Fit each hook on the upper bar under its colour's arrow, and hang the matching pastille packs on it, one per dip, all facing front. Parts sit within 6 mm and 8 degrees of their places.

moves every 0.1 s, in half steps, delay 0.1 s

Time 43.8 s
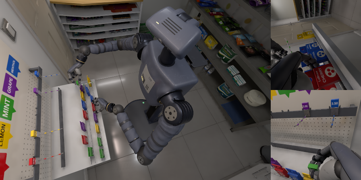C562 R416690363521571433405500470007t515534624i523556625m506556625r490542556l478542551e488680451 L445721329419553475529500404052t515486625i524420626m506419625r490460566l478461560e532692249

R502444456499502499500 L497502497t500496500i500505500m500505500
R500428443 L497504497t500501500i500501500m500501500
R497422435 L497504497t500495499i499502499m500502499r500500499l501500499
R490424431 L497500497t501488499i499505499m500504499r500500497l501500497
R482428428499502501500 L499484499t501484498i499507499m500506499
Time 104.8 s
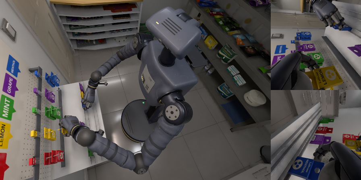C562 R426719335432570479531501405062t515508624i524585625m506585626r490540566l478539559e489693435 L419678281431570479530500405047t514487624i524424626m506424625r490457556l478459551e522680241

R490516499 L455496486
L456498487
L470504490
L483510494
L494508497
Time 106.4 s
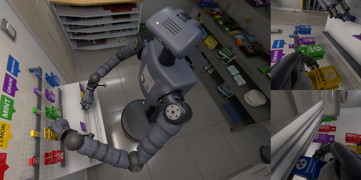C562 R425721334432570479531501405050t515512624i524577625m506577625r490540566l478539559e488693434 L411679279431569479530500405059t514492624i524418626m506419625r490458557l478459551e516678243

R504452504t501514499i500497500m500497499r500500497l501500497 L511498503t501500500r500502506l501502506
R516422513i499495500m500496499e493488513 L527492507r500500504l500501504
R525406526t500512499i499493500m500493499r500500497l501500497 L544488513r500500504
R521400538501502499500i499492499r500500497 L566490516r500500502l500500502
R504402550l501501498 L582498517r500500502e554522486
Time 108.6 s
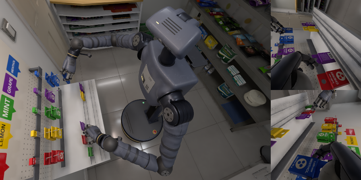C562 R399677368432570478531500405047t515515625i524577625m506577625r490542556l478541551e475670449 L445710276433571476534500406062t515492624i524415626m506415625r490460566l479461560e555690239

R459502487 L472546489
R469504489 L475540491500498500500
R482510493 L482530493
R493508499 L492514497500500500500
hold
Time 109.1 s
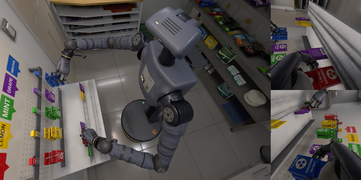C562 R391679365432570478532501405047t515515625i524577625m506577625r490542556l478541551e471671444 L438720274434571475535500406062t515492624i524415626m506415625r490460566l479461560e552691241

hold
hold
R500500500t501509499i499496500m500495499 L499502499t500495500i500504500m500504500
R500502500t500503500i500498500m500498500 Lt500494500m500505500
Rt500499500i500501500m500501500 Li500504500m500505500
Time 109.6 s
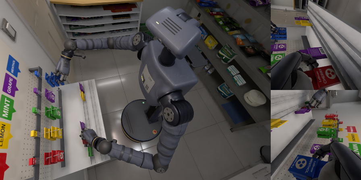C562 R391679365432570478531501405048t515514625i524578626m506577626r490542556l478541551e471671444 L438721273434571475535500406055t515488624i524418626m506418625r490460566l479461560e552691241

R500502500t500498500i500502500m500502500 L500500500t500496500i500505500m500505500
Rt500497500i500503500m500504500 L499502499t500496500i500505500m500505500
R503502500t500496500i500504500m500504500 L497498500t500501500i500505500m501500500
R507500501t500495500i500506500m500506500r500500503l500500503 L497482500t500498500i500501500m500501500
R511496503t500497500r500499504l500499503 L500460500t500493499i500502499m500503499r500500499l500499498e493496496
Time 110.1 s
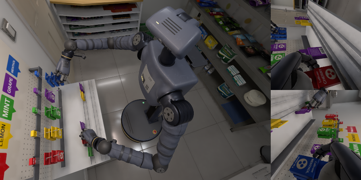C562 R391680365432570478531501405059t515509625i524583626m506583626r490542557l478541551e471671445 L437719273434571475535500406050t515487624i524422626m507421625r490460566l479461560e551691241

R524492507r500500505l501498506 L497434500t501488499i499504499m500505499r500500497l501500497e483492491
R538492513r500500504l500499503 L493414501500502500500t501488499m500505499l501499497e472484486
R549504510497498503500r500500503l500500503 L492406491t501488499i499506500m500506499r500500497l501499497
R557520503496498507500r500500502l500500502 L493408479500502500500m500507499r500500497
R568548492494498511500r500500502 L497416460t500489499r500500497l500500498
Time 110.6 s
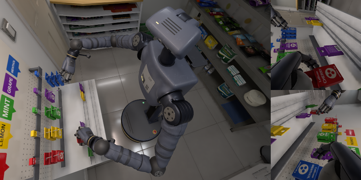C562 R403681367429566476532500405063t515508625i524585626m506585626r490542563l478540558e479671452 L436696271433571476533500406047t516485624i523422626m507422625r490460561l479460555e545686236

R572566482491498517500l501500501 L502420445500502500500i500507499r500500497l500500498
R572576473493500518500r500499501l501500501 L504428439500504500500
R567578468496502516500r500499501 L503434441t500488498i500506499r500499497l500499498
R564576465497502511500e568552486 L502448453500502500500
R561570465499502510500r500499501l500500501 L500464469500502500500
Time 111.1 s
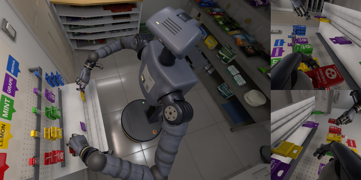C562 R421701359421555474531500405063t515508625i524585626m506585626r490541565l479540559e498682455 L436679257433571478531500405047t515485624i524423625m507423625r490459558l478459552e544675227

R550554470499504507500 L500482483r500499499l500499498
R535536479
R520518489
R506508497501500501500 Lr499499499
hold
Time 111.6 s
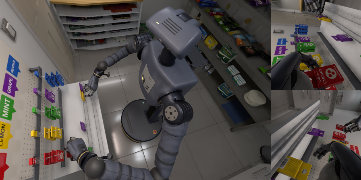C562 R428708355419553475530500405063t515508625i524585626m506585626r490540566l479540560e507688451 L436677255433571478531500405047t515485624i524423625m507423625r490458557l478458551e543674226

hold
R493518499500498500500 L499500501500500506500
R484538499500496500500 L496500501499500510500
R477556497500496500500 L489502497499500510500
R473566496 L480500494499500507500
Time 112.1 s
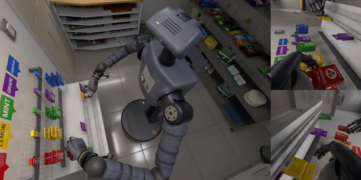C562 R425715355419553473532501405063t515508625i524585626m506585626r490540566l479540560e504688451 L435677255429567478531501405047t515485624i524423625m507423625r490458556l478458551e544675226

R475564494500498500500e483506486 L469500491499502504500
R480554494 L460500489
R486542494 L467506490
R489530497 L480510494
R494516497 L492508497
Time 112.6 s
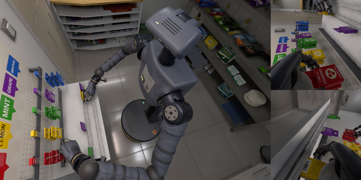C562 R420728353419553473533501405063t515508625i524585626m506585626r490540566l479540560e500689448 L427679253428566478530501405047t515485624i524423625m507423625r490458556l478458551e539675228

hold
hold
hold
hold
R499500501t500503500i500496500m500496500 Lt501491499i499504499m500504499r500499500
Rt500504500m500495500 L500502500t500497500i500501500m500501500
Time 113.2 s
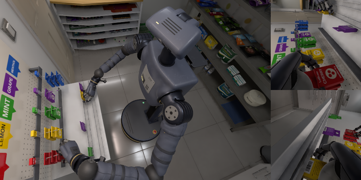C562 R419729353420553473533501405061t515508625i524584626m506585626r490540566l479540560e500689447 L427679253428565478530501405047t515485624i524423625m507423625r490458556l478458551e538675229

R497500500i500496500m500495500 Lt500501500i500499500m500499500r500501500
Rt500504500i500495500m500494500 L500504500t500502500i500498500m500498500r500501500
R499502499t500504500i500495500m500494500 L503502500t500503500i500497500m500497500
R499502499i500495500m500494500 Lt500504500i500496500m500496500
Rt500499500i500494500m500500499 L507498501t500511500i500488500m500488500r500500503l500502504
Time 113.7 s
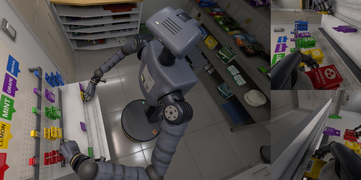C562 R419729353419553473533501405050t515512625i524577626m506576626r490540566l479540560e500689447 L427680253428565478530501405057t515490624i524418625m507418626r490458556l478458551e539675229

R501500501t500502499i500499499m500498499 L511498503i500489500r500501504l500501503e507506501
Rt501508499i500498499m500496499r500500499l500500499 L524494507r500501507l501502505
R501496501t501513499i499497499m500494499r500500497l500500497 L537488514t500502500l501501503
R501478499t501513499i499495500l501500497 L547488524499508501500r500500504
R507458493501496501500i499494500m500493499r500500497 L549490533496518504500l500500502
